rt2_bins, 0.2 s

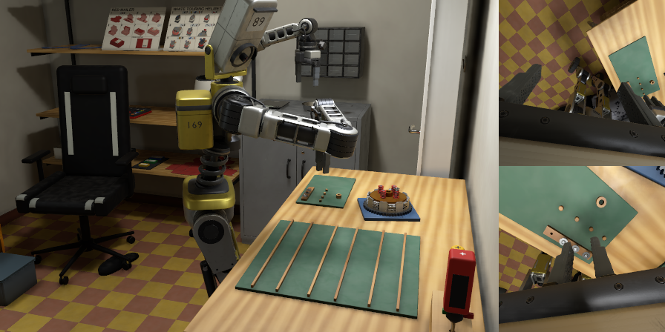R 354 -33 107, 0 0 -100, 38 -92 0, 26. L 378 331 351, 0 0 -100, 35 -94 0, 110. Base. Camera -76 -1640 640, 11 95 -30, 99 -12 -1

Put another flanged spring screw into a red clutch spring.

0 108 145 110 129 129 137 195 128 128 128 128 128 128 0 128 128 128
